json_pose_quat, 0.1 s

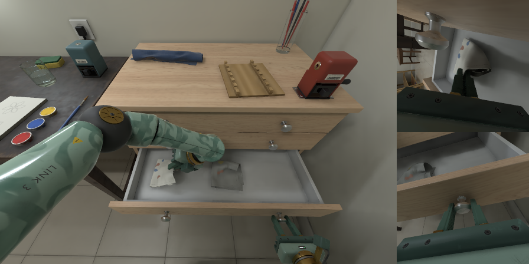R 368 -287 514, 85 -1 -53, -1 -100 1, 34. L 543 105 569, 4 70 -72, 3 -72 -70, 4. Base. Head 0 50. Camera 274 0 1108, 64 0 -77, 0 -100 0
{"right": {"position": [0.368, -0.287, 0.514], "rotation": [0.007, 0.874, -0.002, 0.485], "gripper": 0.034}, "left": {"position": [0.543, 0.105, 0.569], "rotation": [0.375, -0.927, -0.005, -0.021], "gripper": 0.004}, "base": [0.000, 0.000, 0.000], "head": [0.002, 0.874]}

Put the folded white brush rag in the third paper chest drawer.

{"right": {"rotation": [0.006, 0.874, -0.002, 0.485], "gripper": 0.024}, "left": {"position": [0.545, 0.104, 0.567]}}
